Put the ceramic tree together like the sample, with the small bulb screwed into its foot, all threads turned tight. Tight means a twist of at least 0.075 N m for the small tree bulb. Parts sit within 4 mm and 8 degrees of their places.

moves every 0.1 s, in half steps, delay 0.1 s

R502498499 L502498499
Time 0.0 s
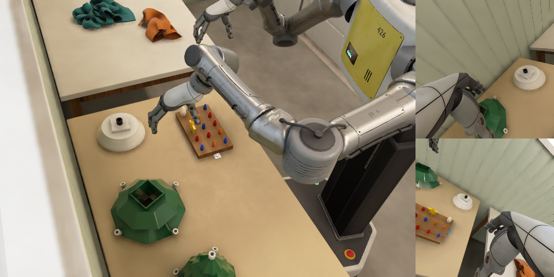C548 R519706552500600500402500480104t509490633i525612635m507613635r489613631e592720589 L490701440500600500598500520104t509510633i525388635m507387635r489387631e561645370

B503503506
B509511521
B517522539
B522530553
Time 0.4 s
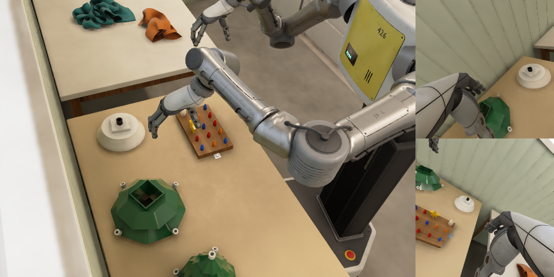C548 R513706541500600499403500474104t509490633i525612635m507613635r489613631e583720581 L490700428500600499597500526104t509510633i525388635m507387635r489387631e565645360

B525533559
B524531555
B519524543
B510514524
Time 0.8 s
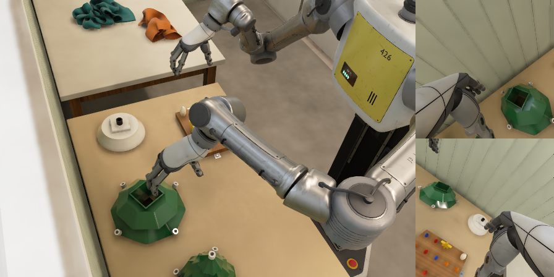C548 R499706501500600501408501460104t509490633i525612635m507613635r489613631e563720555 L494702385500600501592499540104t509510633i525388635m507387635r489387631e579645334

hold
hold
hold
hold
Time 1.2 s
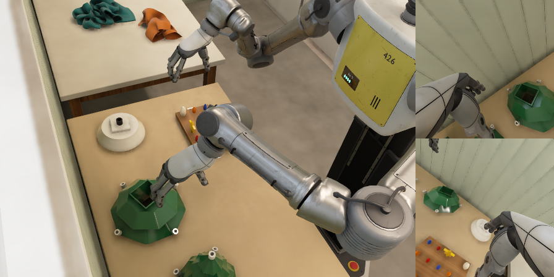C548 R499706501500600500409500459104t509490633i525612635m507613635r489613631e562720553 L496700385500600500591500541104t509510633i525388635m506387635r489387631e580645332

hold
hold
hold
hold
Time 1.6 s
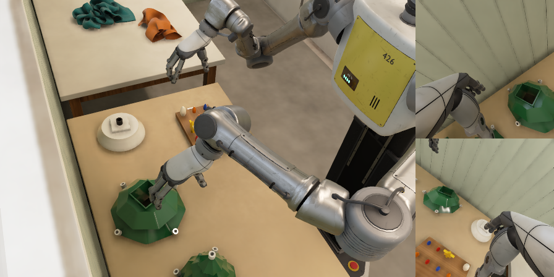C548 R498706499500600500409500459104t509490633i525612635m507613635r489613631e562720552 L495701384500600500591500541104t509510633i525388635m506387635r489387631e580645332

hold
hold
hold
Rr500498500
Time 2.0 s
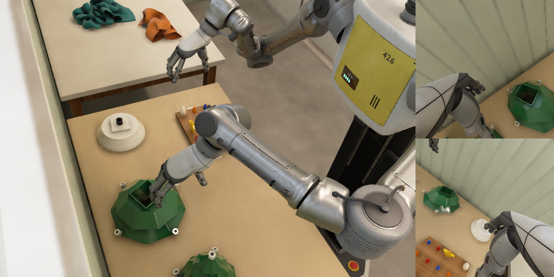C548 R498706499500600500409500459104t509490633i525612635m507613635r489613631e562720552 L495701384500600500591500541104t509510633i525388635m506387635r489387631e580645332

Rr499474500
Ri501500500r499442481
Rr500436454
Rr501460446
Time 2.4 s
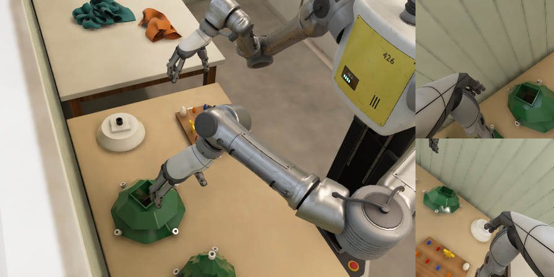C548 R499706499500600500409500459104t509490633i526612635m507613635r488557613e562720552 L495701384500600500591500541104t509510633i525388635m506387635r489387631e580645332

Rr502486462
hold
Rr501499493
R501498498t501504501i500497501m500498500 L504496499
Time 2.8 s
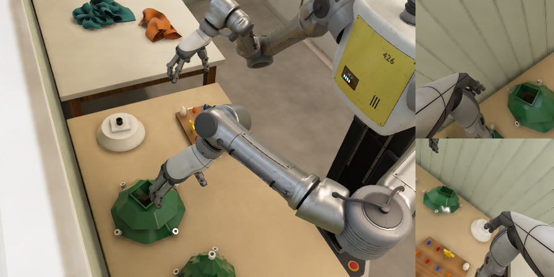C548 R498706499500600500409500459104t509490633i526612635m507613635r490543575e562720552 L495701384500600500591500541104t509510633i525388635m506387635r489387631e580645332

R487504495500502500500t501507501i500494501m500494500e490488514 L510494494
R470510490500506500500t502510500i500491500m500491500e484472529 L516488488
R442520485500510500500t502510500i500490500m500490500e471462532 L524480477
R421526479499512502500t502510500i500491499m500489500e461472506 L535470468
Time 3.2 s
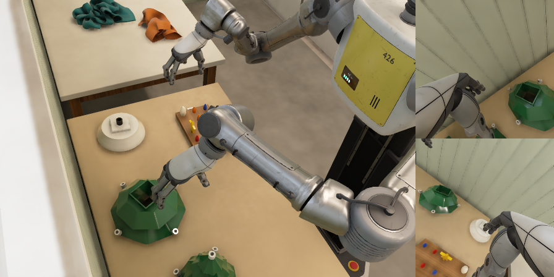C548 R492708498501600500407501462087t510500634i526602636m506604635r490543572e559715557 L498699382500600500591500541104t509510633i525388635m506387635r489387631e583644329

R407532476499514502500t502510500i500491500m500489500 L546462458
R404532473499514502500t502511500i500490500m500489500 L554454452
R404534473499514502500t502511500i500489500m500489500 L559450447
R407536476499516502500t502510500i500489500m500489500 L562448446
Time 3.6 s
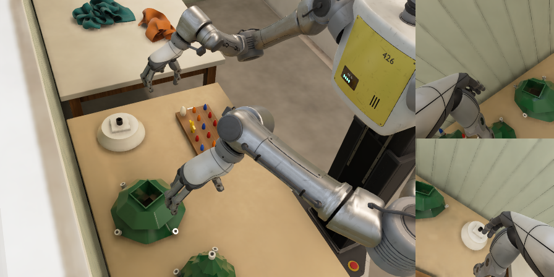C548 R471716493502600500404502471061t512513634i526590636m506590635r490543572e549713550 L508690372500600500591500541104t509510633i525388635m506387635r489387631e593638321

R407540476499516504500t502510500i500489500m500489500 L562448446
R407544476499516504500t500502500i500498500m500498500r500501499 L562448446
R411550477501514504500t501517497i499491499m500492498r500500497 L560448445
R417556476501514504500t500499500i500498500m500498500r499500500 L560448443
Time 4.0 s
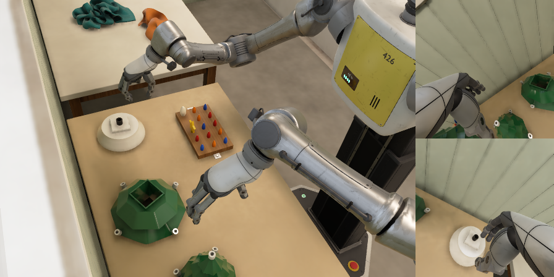C548 R452725488501600500402501482043t514522634i525581635m506582635r490544571e541711540 L520680361500600500591500541104t509510633i525388635m506387635r489387631e608632313

R428562481499514504500t500501500i500496500m500496500r500500501 L562448446
R442562485499514502500t500505500i500496500m500497500r500500501 L562448446
R461548490499510502500t502522495i499489498m500490497r500500497 L561448448
R479530493501506504500t499500500i500499500m500499500r500500499 L559450447
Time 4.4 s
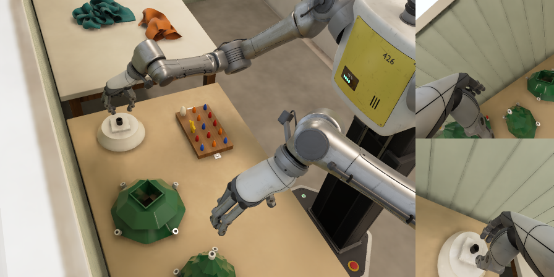C548 R439738485502600500400502491026t516532633i525574635m506575634r489543571e537711531 L532669350500600500591500541104t509510633i525388635m506387635r489387631e626625308

R492514498t499492501i501504500m500503501r500500501 L559450449
Ri501507501 L556452451
Rt499494501 L548458459
L538468466
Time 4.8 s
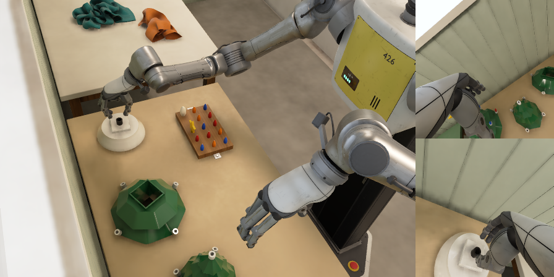C548 R438739484500600500400500492037t514525634i526577635m506578635r489543572e537712530 L543660339500600500591500541104t509510633i525388635m506387635r489387631e642620306

L524478477
L516486488
L507492496
hold
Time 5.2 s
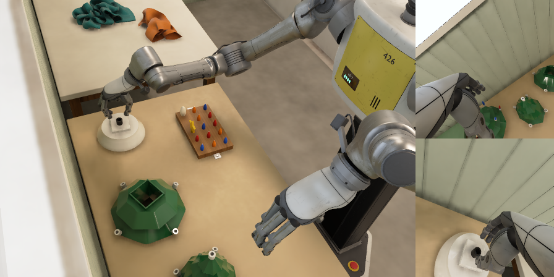C548 R438740484500600500400500492038t514524634i526577635m506578635r489543572e537712530 L547657336500600500591500541104t509510633i525388635m506387635r489387631e647619306

hold
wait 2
L504498501
R504496501 L505498503
hold
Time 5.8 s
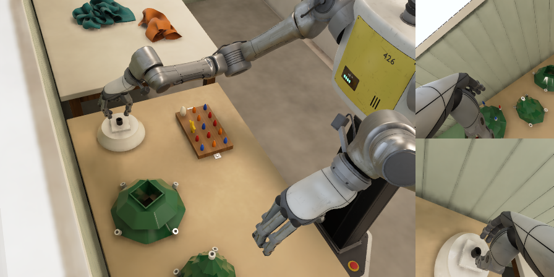C548 R438739484500600500400500492038t514524634i526578635m506578635r489543572e537712530 L547657336500600500591500541104t509510633i525388635m506387635r489387631e647619306

hold
R501498502
hold
R501500502t500503500i500498500m500498500
R501510504498502499500t501506500i500495500m500495500
R499522504t501509500i500491500m500492500
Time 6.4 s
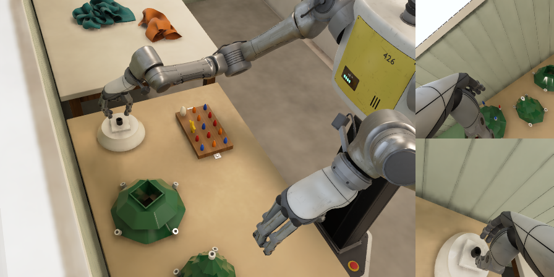C548 R438740484500600500400500492036t514525634i526577635m506577635r489543572e537712530 L547657336500600500591500541104t509510633i525388635m506387635r489387631e647619306

R499534504t502510500i500490500m500490500
R499534502500502500500t500504499i499498499m500498499r500500499
R501528502t501517495i499492498m500492497r500500497
R502516501500500500500t500497500i500498500m500498500r500501500
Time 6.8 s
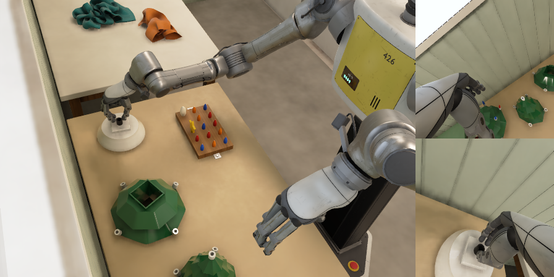C548 R438746485500600500400500494019t516533634i525568635m506569635r489543571e539714529 L547656336500600500591500541104t509510633i525388635m506387635r489387631e647619306

Rt499497501r500500501
Rt500504499m500500501r500500501
Rt502522493i498492497m500492496r500500498 L499498502
Rt503531488i498487495m500487494r500500497
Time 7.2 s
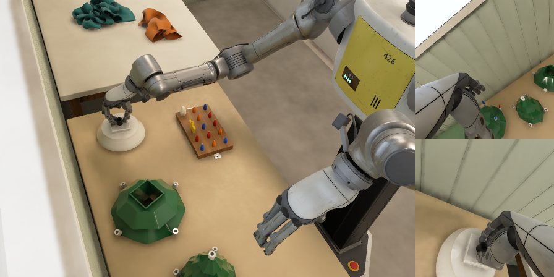C548 R438748485501600500400501493017t516533634i526566635m506566635r489543571e539714529 L547657336500600500591500541104t509510633i525388635m506387635r489387631e647619306

Rt503531487i498487495r500500497
Rt504533485i498485494m499486494r500500497
R502496501t504536483i497484493m499484492r500500497
R506494500t504537482i497483493r500500497
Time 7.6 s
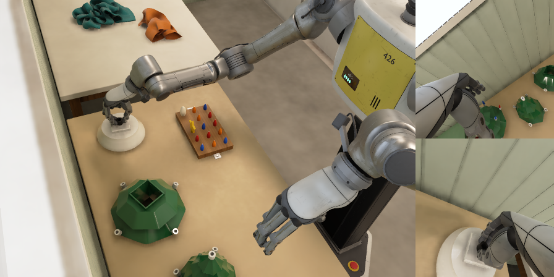C548 R438748485501600500400501493012t516536633i526564634m507564634r489544567e539714529 L547656336500600500591500541104t509510633i525388635m506387635r489387631e647619306

R517492498t504534484i497484493r500500497
R531492494t503531486i497485494m499485492r500501497
R544492491t502526489i496485494m499485493r500501497
R554490489t501522491i496485494m499486494
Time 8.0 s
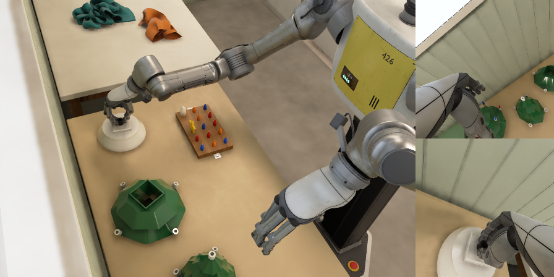C548 R441748484500600500400500494012t517539633i527566635m507567635r489544563e542716530 L546657336501600500591499541104t509510633i525388635m506387635r489387631e647619306

R559490487t501519493i497486495r500501498
R559492488t501518493
R554494489t501518493r500501499
R548492490t501518493r500501499
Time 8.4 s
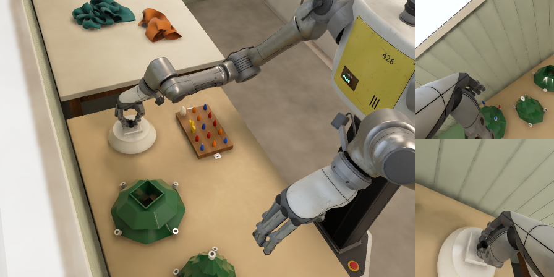C548 R452748482500600500400500493012t517539633i526567635m507568635r489545561e549721532 L547656336500600500591500541104t509510633i525388635m506387635r489387631e647619306

R539492492t501518493
R529492493t501520492i497485495m498484493e505502503
Rt501521491i497485494
Rt501521491m499484492
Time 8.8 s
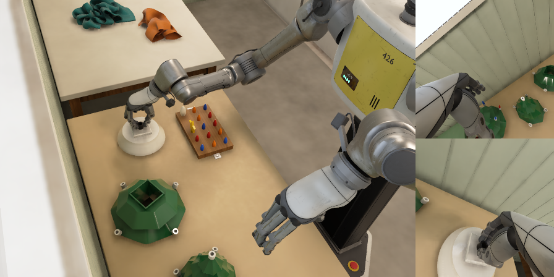C548 R458748481500600500400500493012t517539633i526566635m506567635r489546560e552722533 L547656336500600500591500541104t509510633i525388635m506387635r489387631e647619306

Rt501521492m500487493
Rt501520492
Rt501515495i498490497m500491496
R502492499500502500500t500505498i499497499m500497499
Rt500500499i500501500m500501500
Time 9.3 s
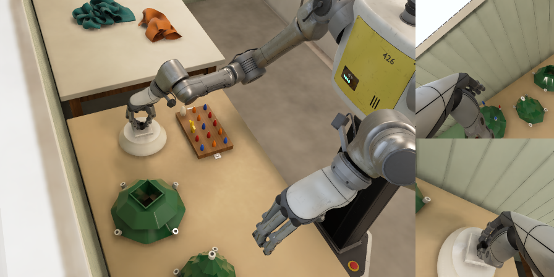C548 R458748481501600500400501494012t517538633i526566635m505566635r489546560e552722533 L547656336500600500591500541104t509510633i525388635m506387635r489387631e647619306

R502492501499502502500t500500499
R502494501t500500499i500501500m500501500
Rt500499500i500501500
R502496501t500497501i500503500m500503500
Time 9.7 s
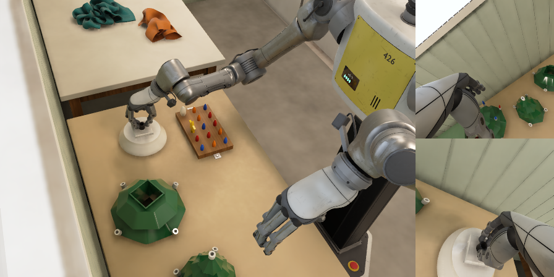C548 R459747480500600500400500495016t516536633i526568635m505568635r489546560e552722533 L547656336500600500591500541104t509510633i525388635m506387635r489387631e647619306

R501490502t499492501i500507500m501508500r500499504
R503480503t498489501i500510500m501513499r500499506
R513464512500494500500t498488501i500510500m501511500r500499507
R527454522500484500500m501506500r500499506
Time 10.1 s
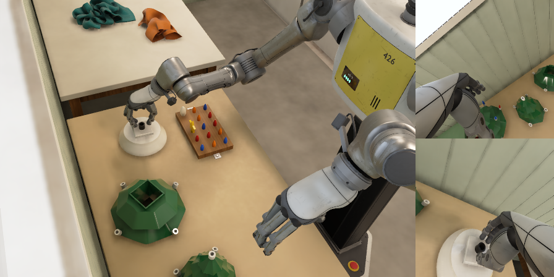C548 R459743481500600500400500493037t514526634i526578635m506579635r489545566e551722534 L547657336500600500591500541104t509510633i525388635m506387635r489387631e647619306

R546456539498474499500r500499505
R563466552499468498500r500499503
R573480560500464500500t500499500r500499502
R577494561500462500500
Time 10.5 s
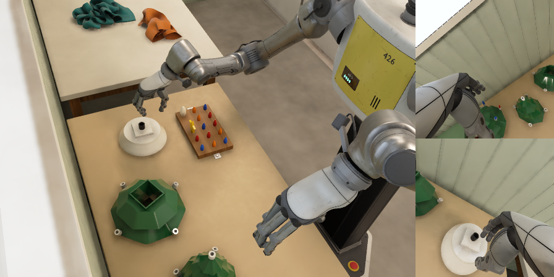C548 R471736490499600500404499472043t514521634i526581635m507581635r489544571e559720549 L547656336500600500591500541104t509510633i525388635m506387635r489387631e647619306

R577506561501462498500
R576516559501462498500
R570526556498464499500
R562532549498468499500
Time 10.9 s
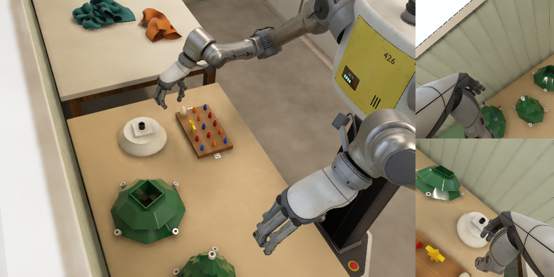C548 R486739502499600500415499447044t514521634i526581635m507581635r489543571e574715567 L547656336500600500591500541104t509510633i525388635m506387635r489387631e647619306

R543530534501476498500
R526522519501486498500
R510512509
R503504503498498499500
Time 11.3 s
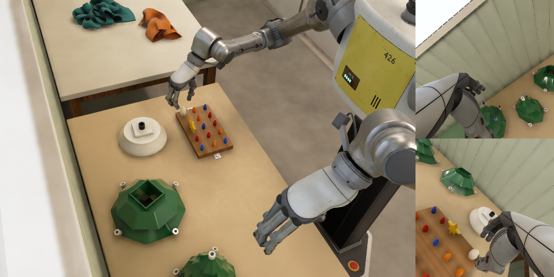C548 R492744507500600500422500438044t514521634i526581635m507581635r489543571e581712574 L547656336500600500591500541104t509510633i525388635m506387635r489387631e647619306

hold
R504498501500500500500
R502500501t500503500i499498500m500498500
R502510501t501506500i499495500m500495500
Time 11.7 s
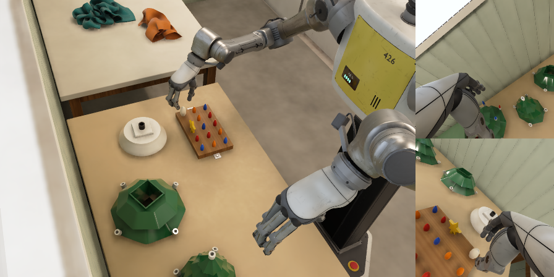C548 R492744507500600499422499437043t514521634i526580635m507581635r489543571e581712574 L547656336500600500591500541104t509510633i525388635m506387635r489387631e647619306

R501520502t501509500i500491500m500492500
R501530502502500501500t502510500i500489500m500490500
R501536502t501509500i500490500m500489500
R502534501t500504499i500499500m500498500
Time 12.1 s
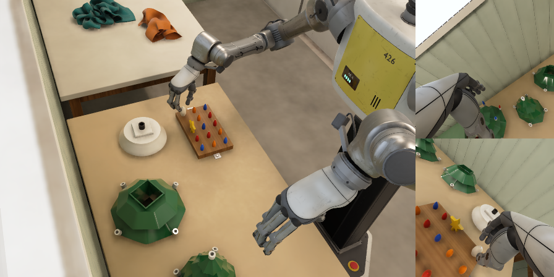C548 R492750507500600500422500437021t516532634i526569635m507570635r489543571e583714573 L547656336500600500591500541104t509510633i525388635m506387635r489387631e647619306

R502530501500500500500t500499500i500499500m499500500
R502522501t500501500i500498500m500498500
R502514501t500501500i500498500m500498500
Rt501508498i499496499m500496499r500500498
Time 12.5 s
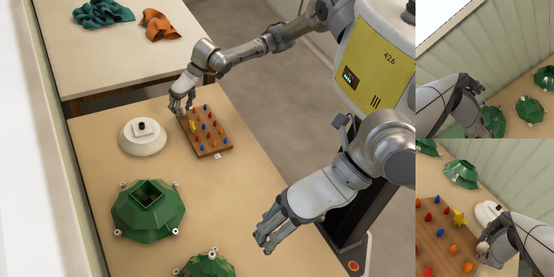C548 R492755507500600500422500437018t516533634i526567635m507567635r489543571e584715571 L547656336500600500591500541104t509510633i525388635m506387635r489387631e647619306

Rt500499500i500498500m500498500r500500501
Rt500504499i500497499m500498499r499500500
R500496500t500509498i499495499m500496499r500501498
R500488500t501515496i499494498m500494498r500500497
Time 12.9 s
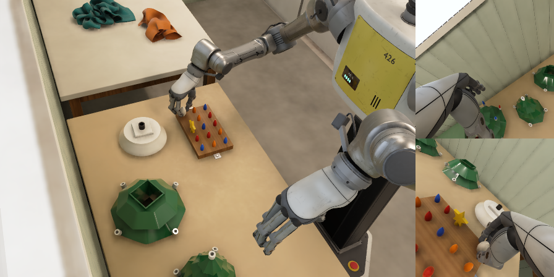C548 R492755507500600500422500437016t516534634i526566635m507566635r489544570e584715571 L547656336500600500591500541104t509510633i525388635m506387635r489387631e647619306

R500474500t501514496r500500497
R497450497500496500500t501513496i499493498m500493497r500500497
R488432491500492500500t501513496r500500497
R469424475500486500500t501513496r500500497
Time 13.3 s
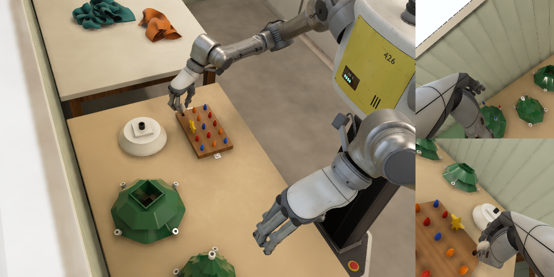C548 R491746506500600501424500435015t516535634i526566635m507566635r489544566e579712573 L547656336500600500591500541104t509510633i525388635m506387635r489387631e647619306

R450426460500478500500t501513496r500501497
R433438447501472498500t501513497r500501497
R424450441499470498500t501513496r500501497e388468461
R417462437498470499500t501513496r500501497
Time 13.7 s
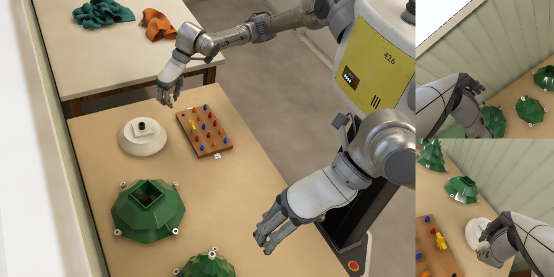C548 R478734496501600501437501422015t516535634i526566635m507566635r489545563e558704570 L547656336500600500591500541104t509510633i525388635m506387635r489387631e647619306

R417474437499470502500t501512496m499494498
R422488441499472502500t500511497i499494498m499495498r500501499
R434502446498476501500t500510497r500501499
R452512461498484501500t500510497
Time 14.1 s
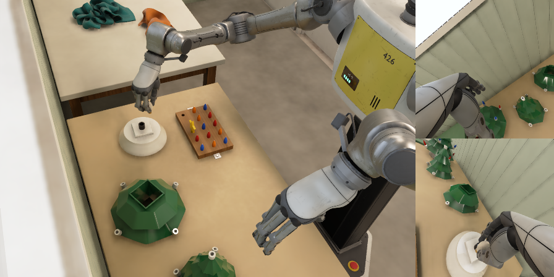C548 R461731483501600501454501411015t516535634i526566635m506566635r489546560e539699557 L547656336500600500591500541104t509510633i525388635m506387635r489387631e647619306

R473512478499490502500t500510497
R491506494t500511497
Rt500512497
R504500501t500512496m500494498
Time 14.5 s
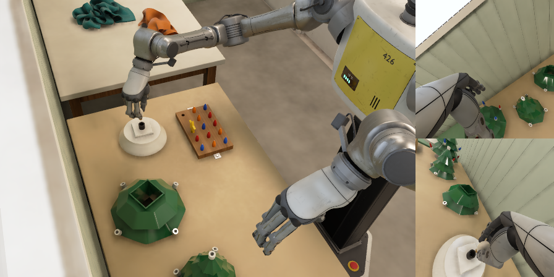C548 R458733481500600501458501409015t516535634i526566635m506566635r489546560e536698553 L547656336500600500591500541104t509510633i525388635m506387635r489387631e647619306

Rt500512496
Rt500512497
Rt500511497m500495498
Rt500513496i499493498m500494497
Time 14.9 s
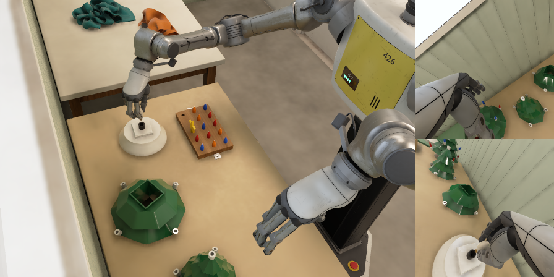C548 R458733480500600501458501409015t516535634i526566635m507566635r489546560e536698553 L547656336500600500591500541104t509510633i525388635m506387635r489387631e647619306

R502500501t500512496i499494498
Rt500511497m500495498
Rt500511497
Rt500512496
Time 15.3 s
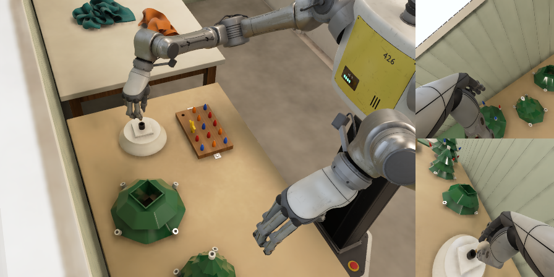C548 R458733480500600501458500409015t516535634i526566635m507566635r489546560e536699553 L547656336500600500591500541104t509510633i525388635m506387635r489387631e647619306

Rt500513496
R502500501t500513496
R503506503498500501500t500513496m500494497
R503512503496500501500t500513496i499493498
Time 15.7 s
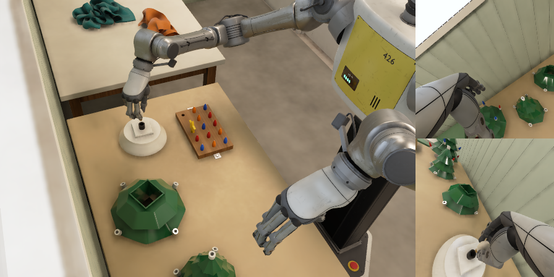C548 R458734480500600500458500409015t516535634i526566635m507566635r489546560e537699553 L547656336500600500591500541104t509510633i525388635m506387635r489387631e647619306

R503518503496500501500t500513496
R503520503496500501500t500513496m499494498
R503518503t500513496
R502514501t500513496
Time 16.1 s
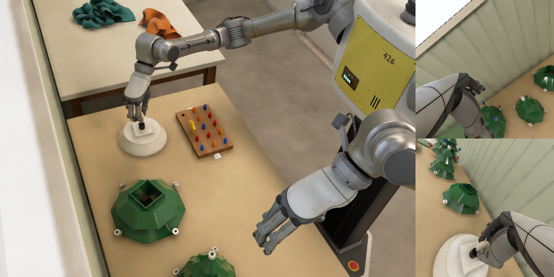C548 R458738481500600497458497409014t516535634i526566635m507566635r489546560e539701553 L547656336500600500591500541104t509510633i525388635m506387635r489387631e647619306

R502510501t500513496
R502506501t500513496
Rt500513496
Rt500513496
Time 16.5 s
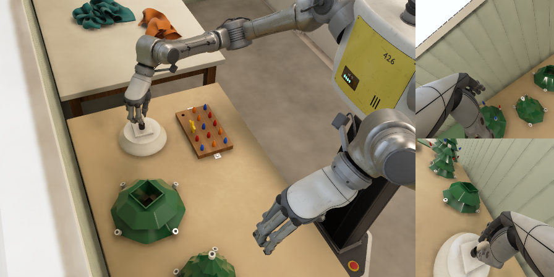C548 R458740481499600497458497409014t516535634i526565635m506565635r489546560e539702553 L547656336500600500591500541104t509510633i525388635m506387635r489387631e647619306

Rt500513496
R502500501t500512496i499494498m500495498
R502500501500512500500t499512496
R502500501500530500500t499513496
R502500501500550500500t500513496e527538484
R502500499500570500500t500514496
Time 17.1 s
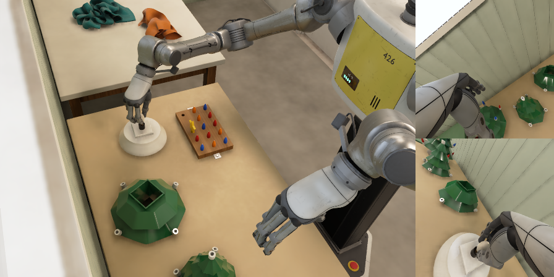C548 R458740481499600497446497416014t516535634i526565635m506565635r489546560e542705552 L547656336500600500591500541104t509510633i525388635m506387635r489387631e647619306

R502500499500582500500t500514496
R502500499500586500500t499514496i498494498
R502502499500586500500t499514496
R501500498502586501500t499513496
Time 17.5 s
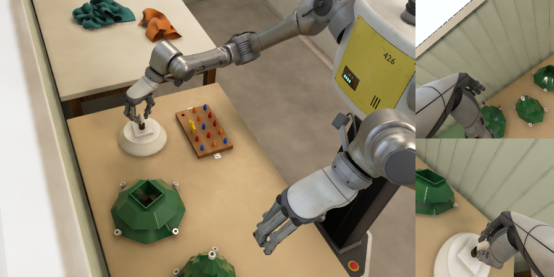C548 R458740481499600498409498459014t516535634i526565635m506565635r489546560e549717542 L547656336500600500591500541104t509510633i525388635m506387635r489387631e647619306

R501500498502584501500t499513496
R501500498502584501500t499514496
R501500498502586501500t499514496
R501500498502586501500t499514496
